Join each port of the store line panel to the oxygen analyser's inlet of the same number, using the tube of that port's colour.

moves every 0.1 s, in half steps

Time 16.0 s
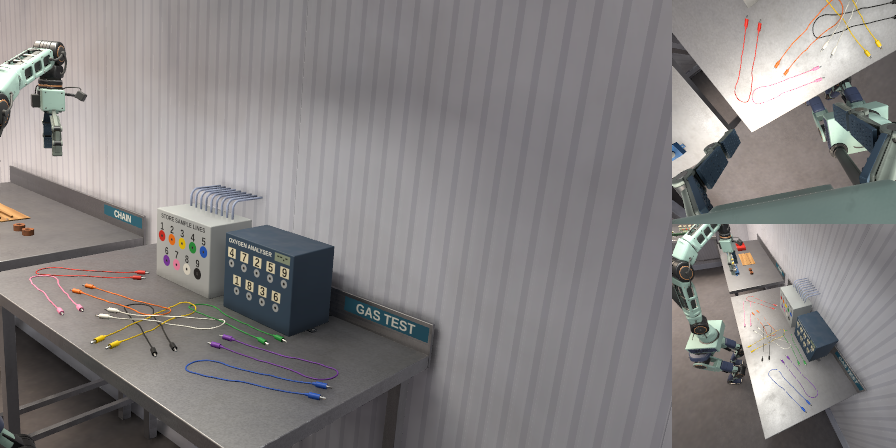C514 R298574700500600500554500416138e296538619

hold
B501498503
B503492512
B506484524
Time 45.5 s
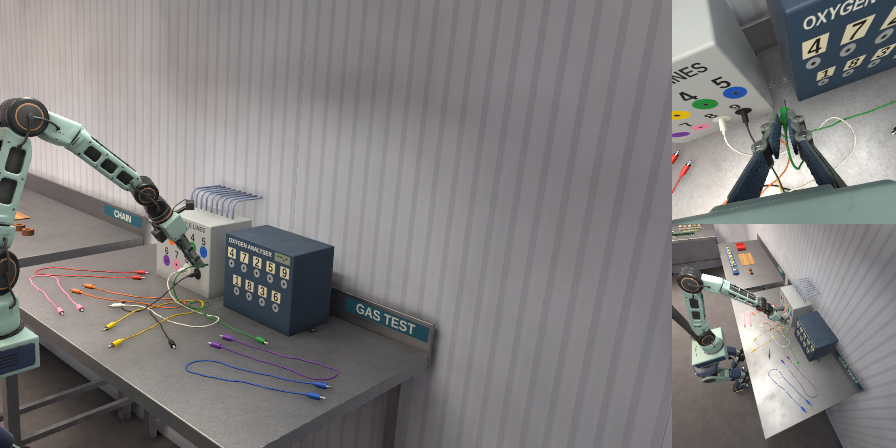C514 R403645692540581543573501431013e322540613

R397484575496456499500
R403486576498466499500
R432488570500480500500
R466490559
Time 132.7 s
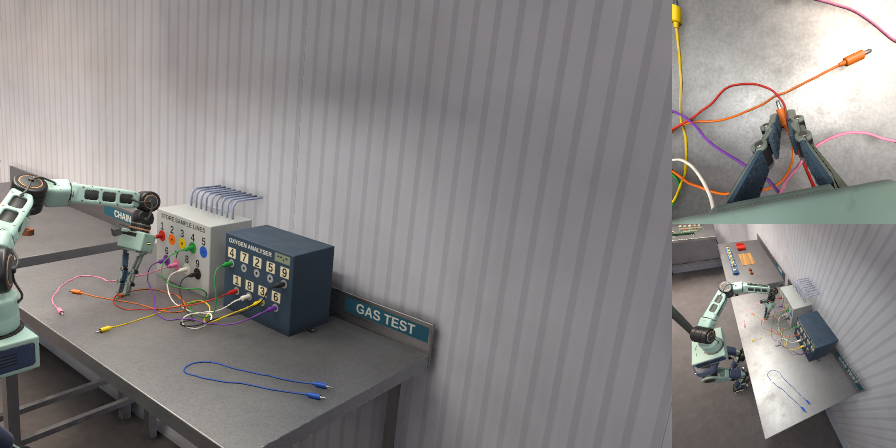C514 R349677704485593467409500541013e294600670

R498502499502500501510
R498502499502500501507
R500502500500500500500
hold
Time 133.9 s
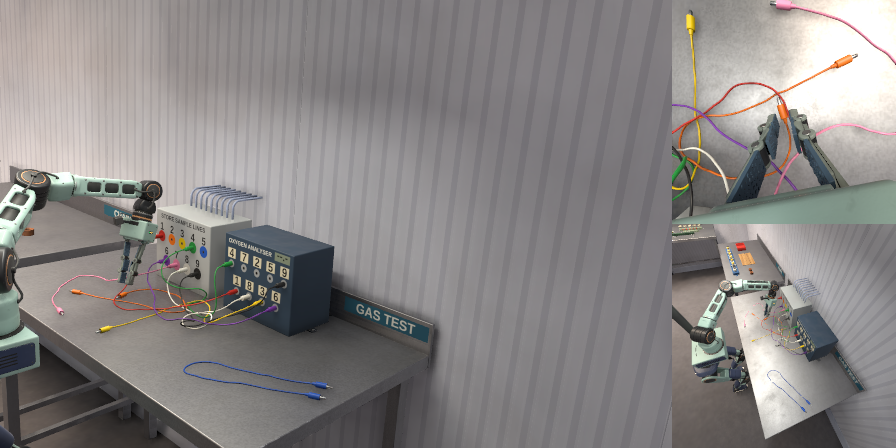C514 R350669706485593467409500541020e296596670

hold
hold
R516504502500492500500
R529508506502486501500
R527516508
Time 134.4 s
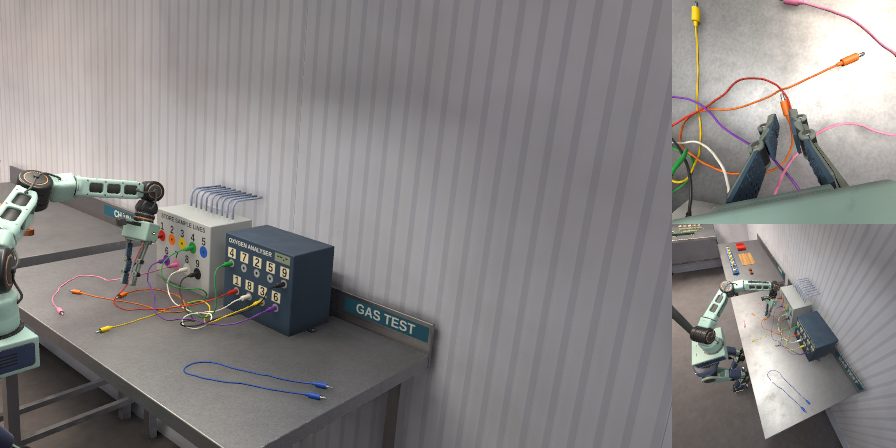C514 R353670707487593467407500536020e299597670

R514522508
R505522506
R497518503
R489512503
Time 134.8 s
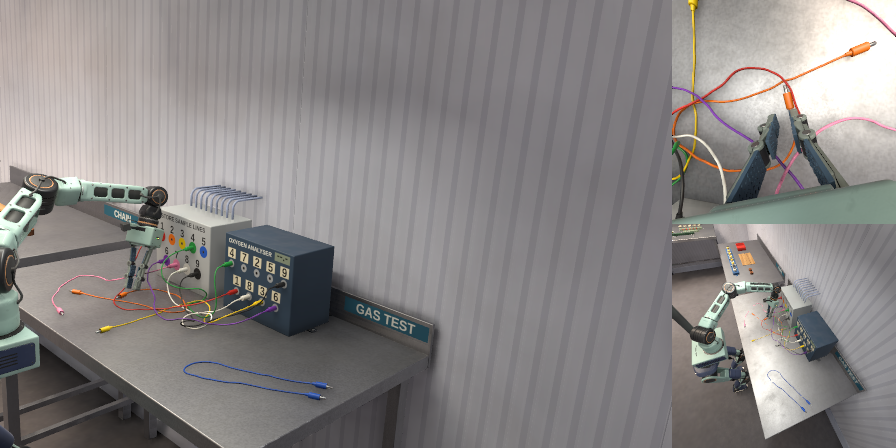C514 R354674708487593467406499535020e301600671

R482508503e485510502
R482508497
R487512488
R489512480
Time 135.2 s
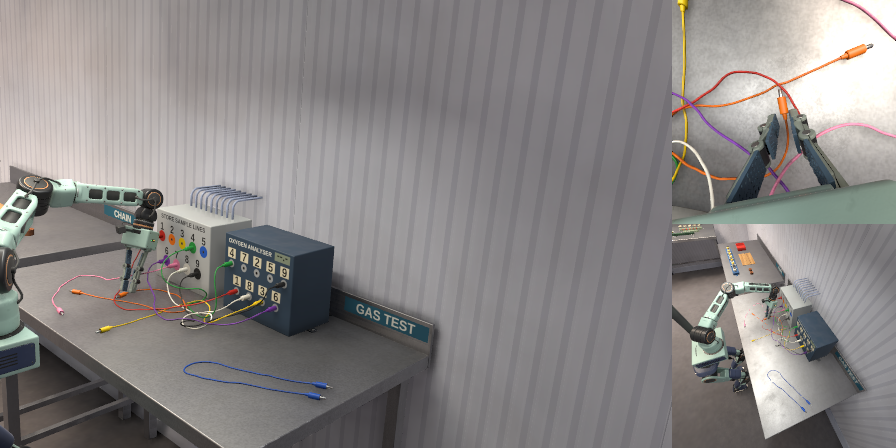C514 R351676707487593467406500535020e297601671

R490510478
R492504483
R496500491
hold
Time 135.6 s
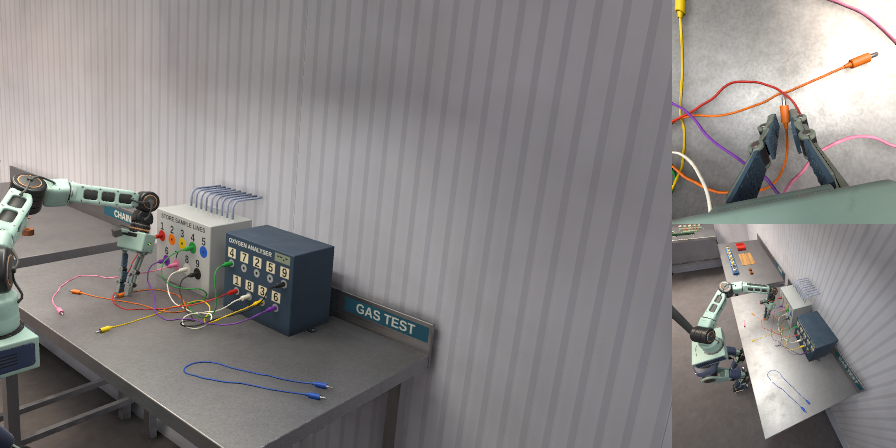C514 R349677704487594467406499535020e293600670

hold
R500500500500498500480
hold
hold
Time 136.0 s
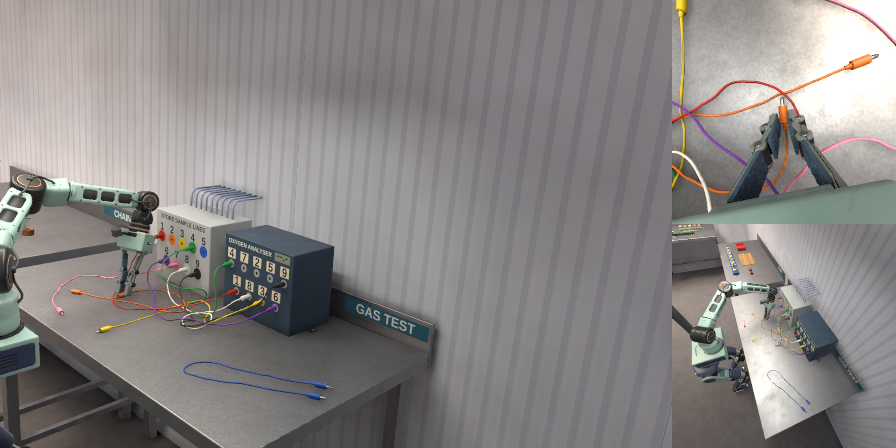C514 R349677704487594467406499534014e293599670

R500502500
hold
hold
hold
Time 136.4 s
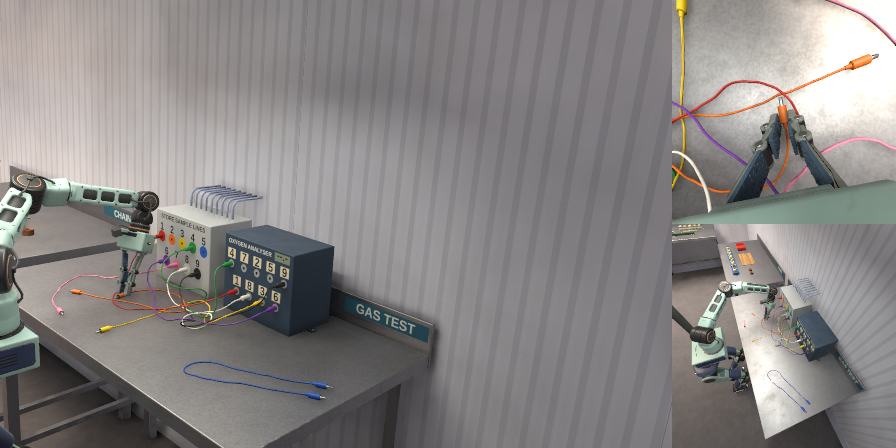C514 R349677704487594467406499534012e293600670

hold
R500480500
R500458500500496500500
R502438499500468500500
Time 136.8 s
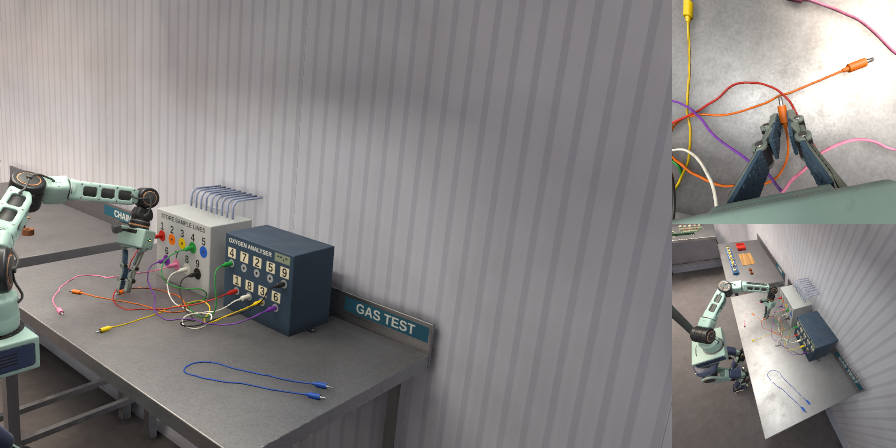C514 R349673704488594467406499533012e293597669

R500434500500440500500
R500442500501424498500e459468478
R502454501501416498500e449472475
R504462501499414498500
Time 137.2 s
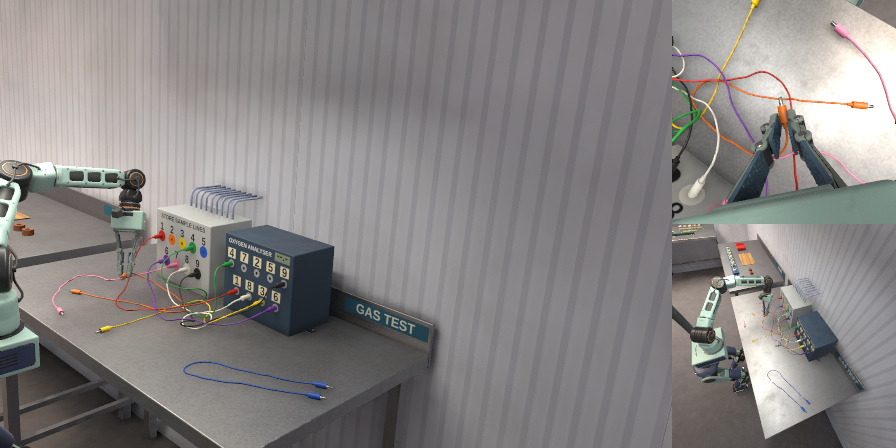C514 R350660704507594466402500480012e285590664

R505462504498414499500
R507464510500416500500
R510466515500416500500
R511466520500414500500e473454455
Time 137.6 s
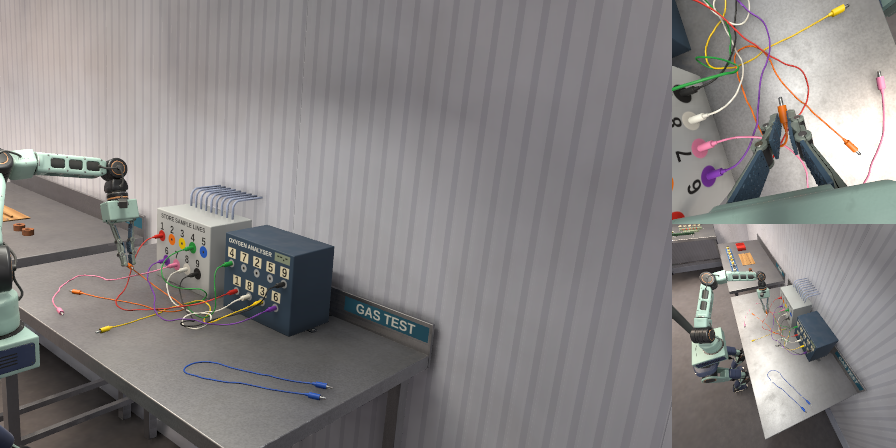C514 R351653706526594477434500425012e277579655

R512468522501414498500e480450453
R514470525501414498500e493442450
R515470527500414500500e510438451
R515474527500414500500e525436451
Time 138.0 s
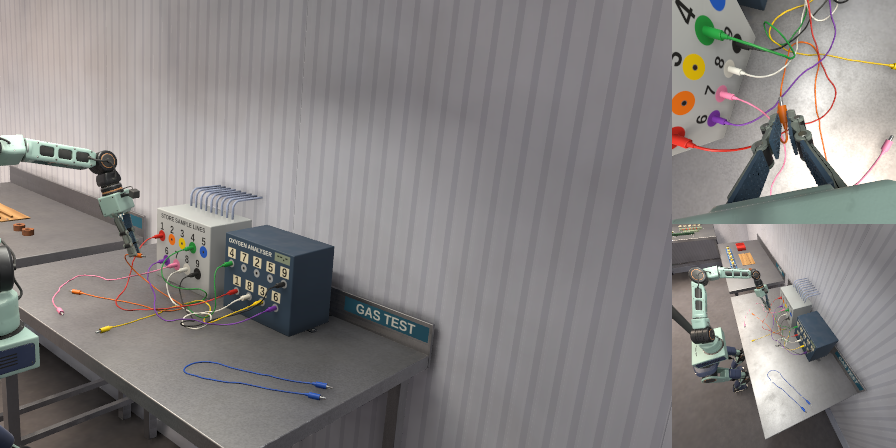C514 R354646711535594498493500400012e276567645

R515474527500414500500e539434451
R515476529500414500500e553438453
R516476532502414501500e568444459
R523472542502418501500
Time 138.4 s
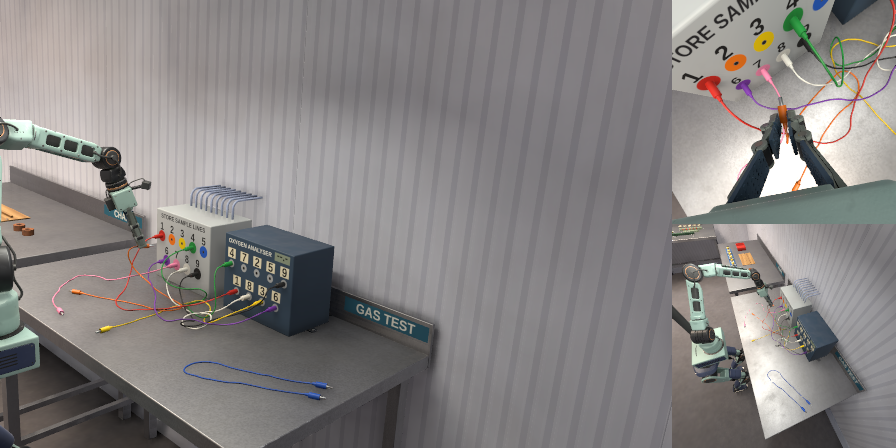C514 R358641717529594520555500416012e287554635

R529472552500428500500
R531488553500456500500
R527508543
R519522528
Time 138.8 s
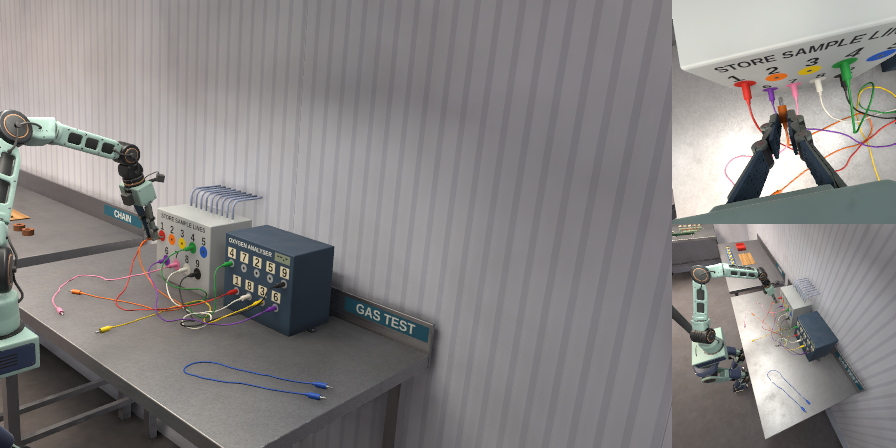C514 R364638728521594528580500440012e299554639

R514526517
R509518507
hold
hold
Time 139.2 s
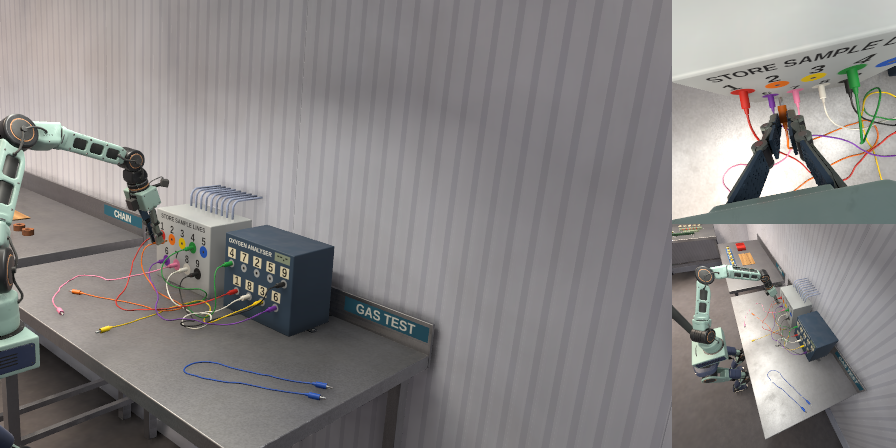C514 R366642730521594528580500440012e300556642

hold
R504498507
R509498513
R510500515
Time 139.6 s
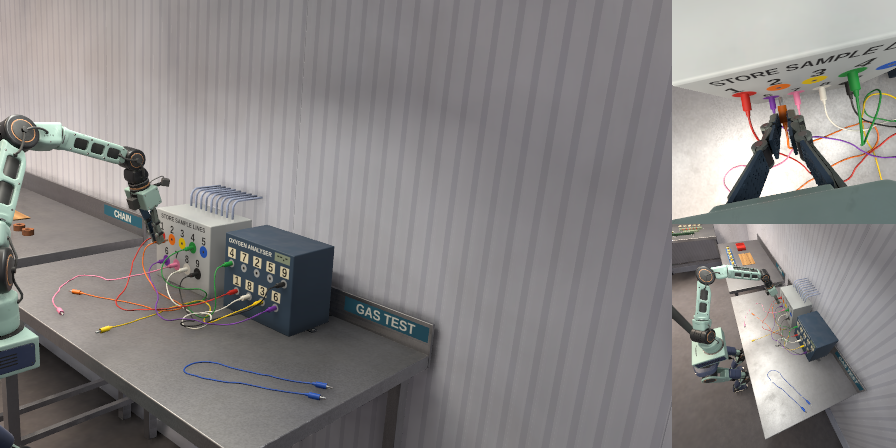C514 R366642732521594528580500440012e301557643

R513500514
R513500514
R516500517
R522500525
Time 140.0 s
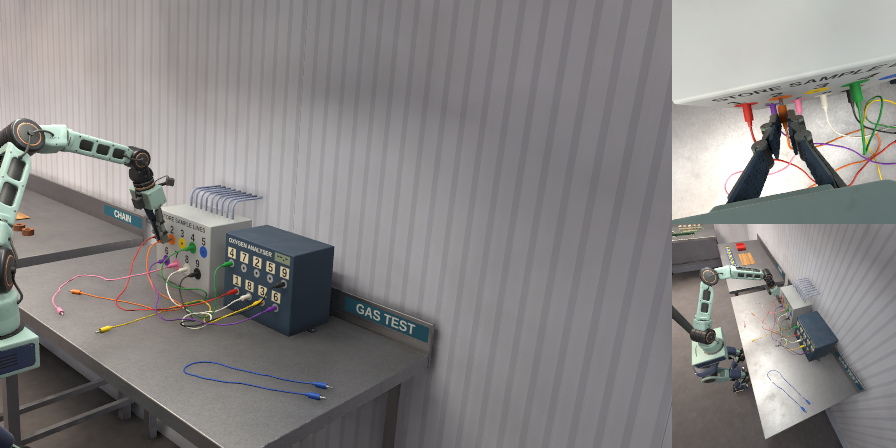C514 R369642735521594528580500440012e304559646

R528500533
R531500536
R533500539
R529500535
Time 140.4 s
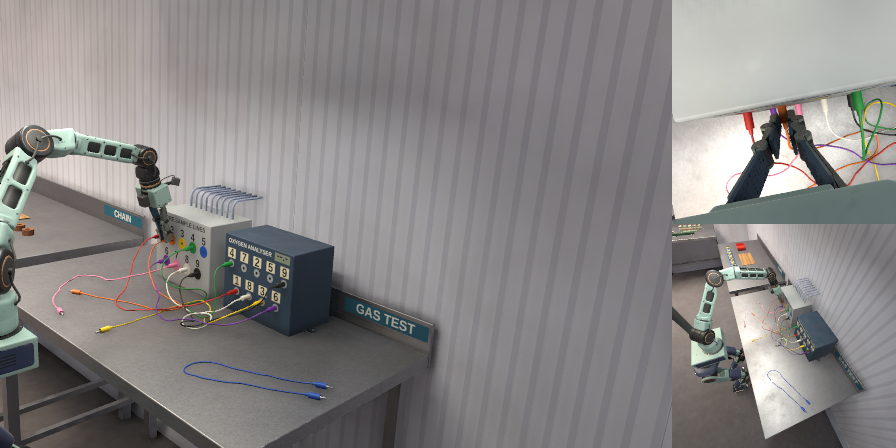C514 R371642737518595524580500439012e308564651

R525500530
R513500518e483494493
R503500505e473484484
R500500500e480482484
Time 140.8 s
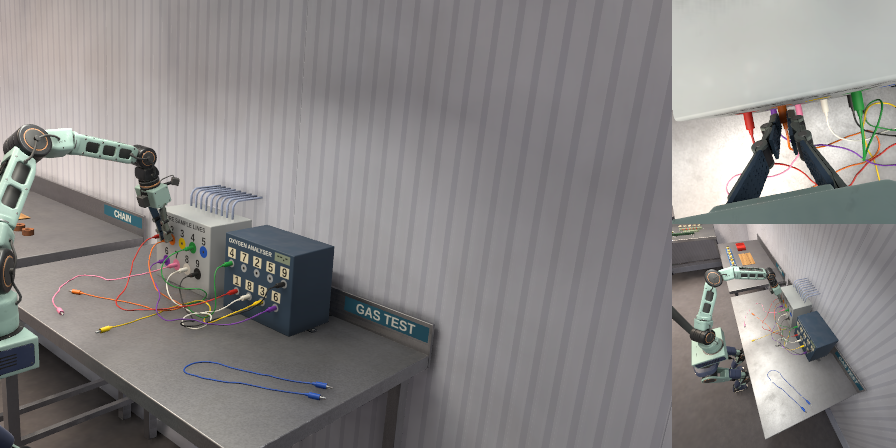C514 R371642737520594527580500439012e305562649

R497500497e491488489
hold
hold
hold
R498500499498500499514
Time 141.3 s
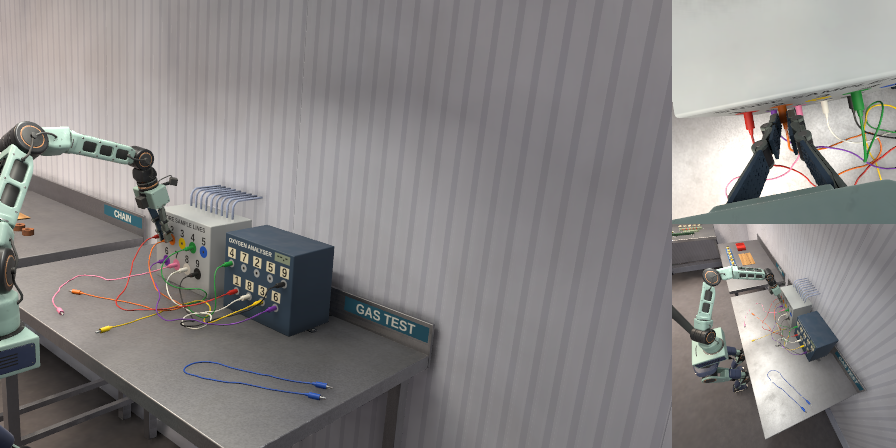C514 R371642737521594528580500439012e304561648

hold
hold
R499496498
R499494498
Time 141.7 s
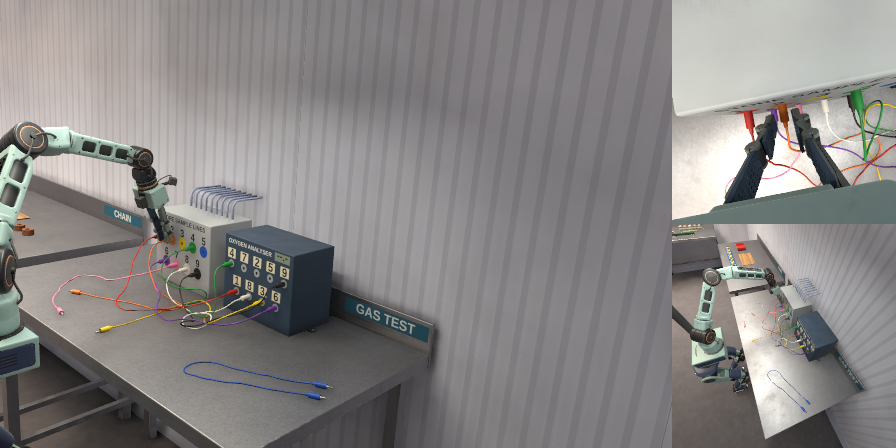C514 R371641737521594528580500439026e304561648

R497490497
R495480494
R491470489
R477462479500498500500
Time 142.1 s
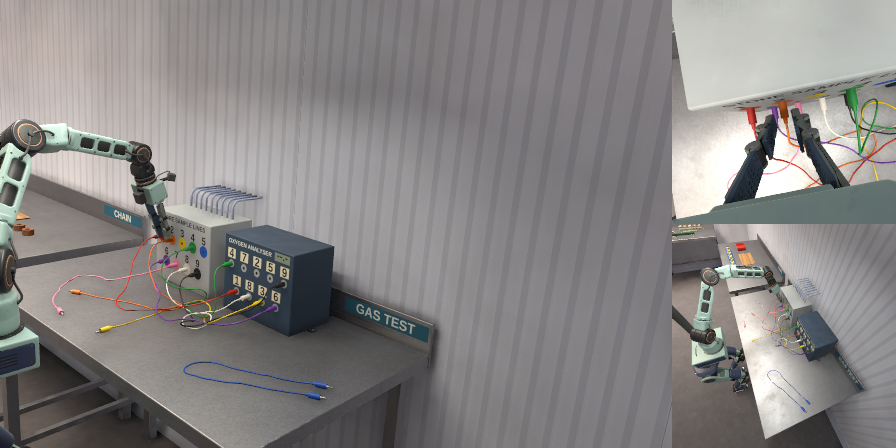C514 R369637735521594528580500440026e303559646

R461464468500494500500
R441488458502476499500
R428520454502454499500
R428534454504434499500
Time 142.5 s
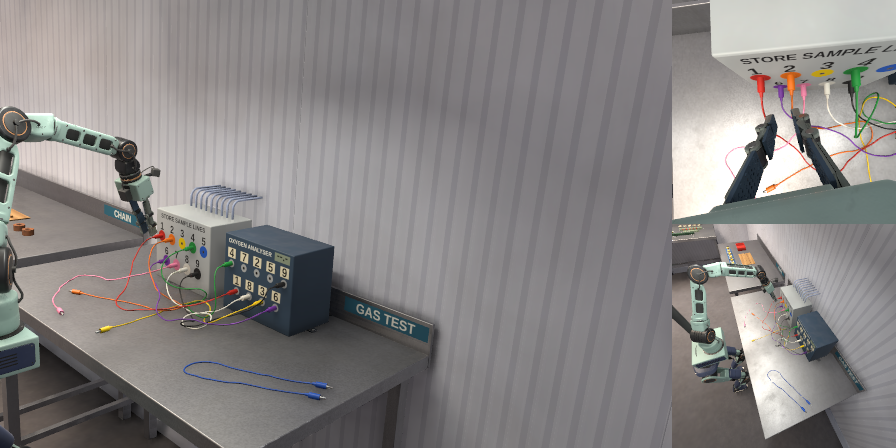C514 R357635727516593533590500456026e300549632

R435536458507424498500
R437538459506418500500e538470446
R436538461504418499500
R436540461506416502500
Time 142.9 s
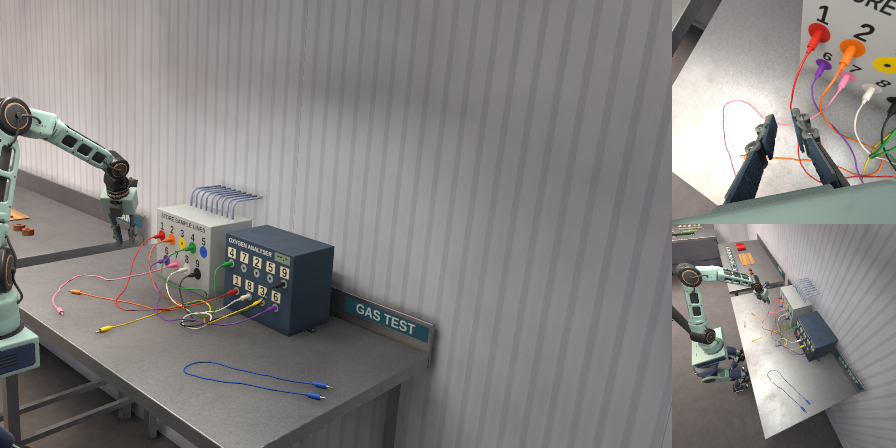C514 R343644717495591541599499513026e308542620

R439538460505416504500
R441538460505416504500
R438540461505416504500
R439542460505416506500e518518538
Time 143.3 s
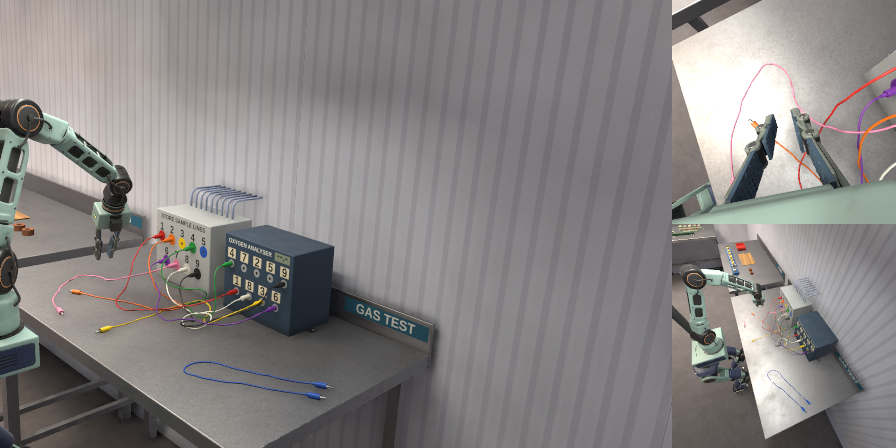C514 R330652708469589533572500569026e315543621

R441544460503418505500e513524548
R443550465503430505500e510524546
R449556467501446504500
R471546479501470502500
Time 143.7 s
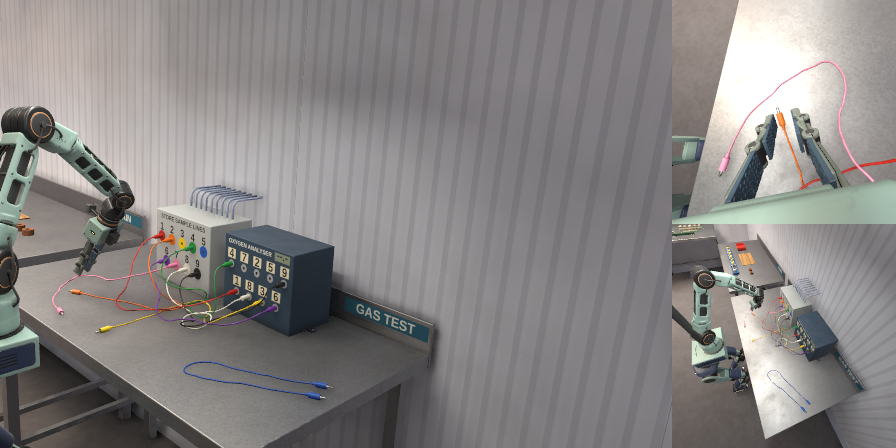C514 R317663700453587514528500596026e317548630

R488532492499488502500
R499516498
R500506500500500500500
hold
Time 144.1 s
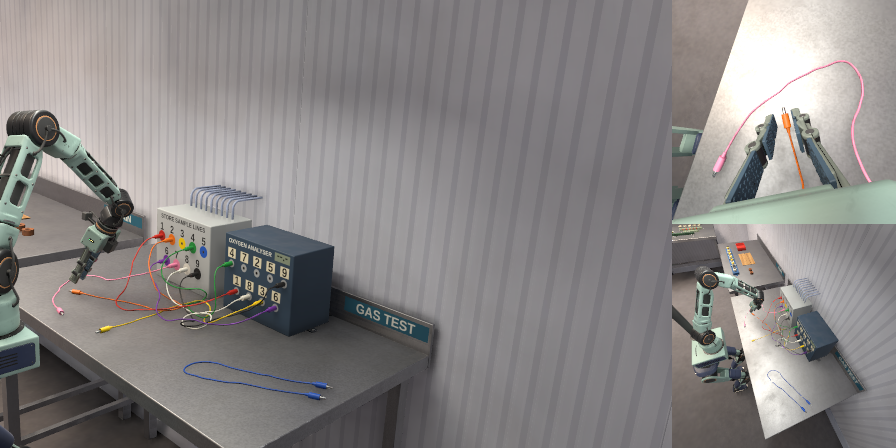C514 R316667699451587511523500597026e318549633

hold
R504522499500502500500
R507542498
R504550499
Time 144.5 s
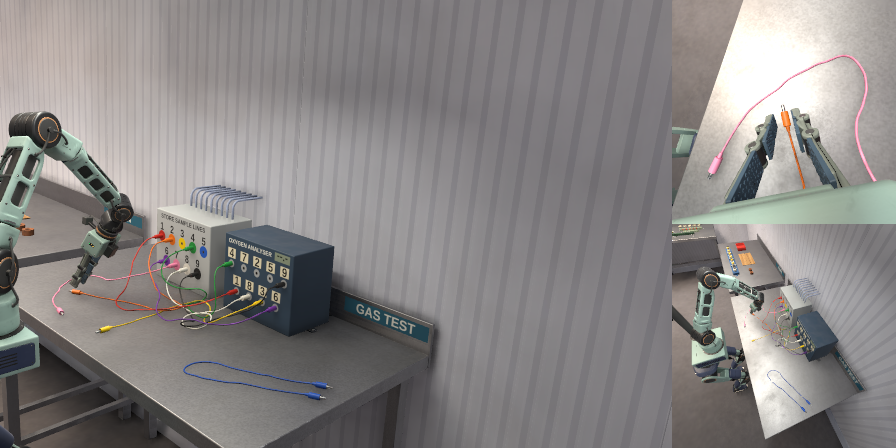C514 R317672699451587512524500597026e319551636

R500542500502500501474
R499524502
R500508500
hold
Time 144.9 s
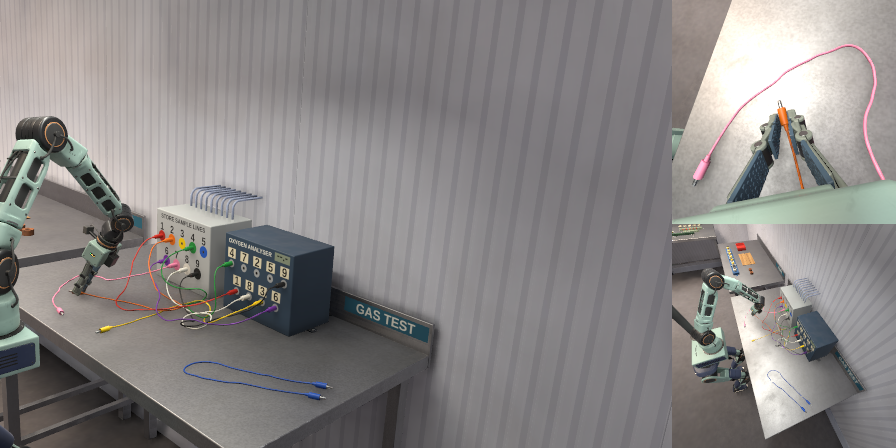C514 R317678699451586512523500597013e320553639

hold
hold
R502496501
R502480499
